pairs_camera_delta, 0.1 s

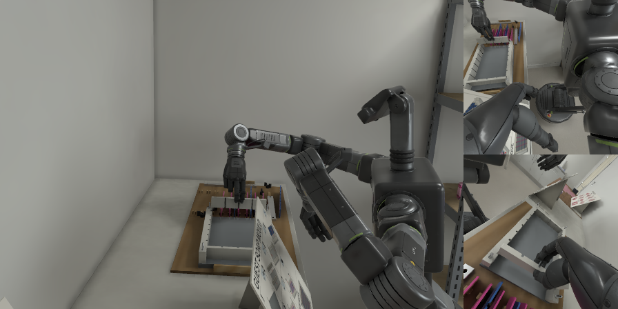R 25 149 1608, -3 97 25, -1 25 -97, 8, tips 15 34 124, 24 57 125, 6 57 125, -10 43 56, -22 41 51. L 255 191 1109, 52 85 4, 14 -4 -99, 96, tips 15 12 123, 21 -106 124, 4 -106 125, -13 -107 122, -28 -104 102. Base. Camera 659, 4 -97 -25

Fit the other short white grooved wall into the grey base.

R: position x=-1 y=+2 z=+0 rotation rx=+0.3 ry=+0.4 rz=-0.1 grip=-8 thumb thumb_x=+2 thumb_y=+10 thumb_z=-4 index index_x=-2 index_y=-6 index_z=-2 middle middle_x=+0 middle_y=-6 middle_z=-3 ring ring_x=+0 ring_y=+0 ring_z=+0 little little_x=+0 little_y=+0 little_z=+0 | L: position x=+0 y=+0 z=+0 | base forward=+0 left=+0 turn_left=+0.0
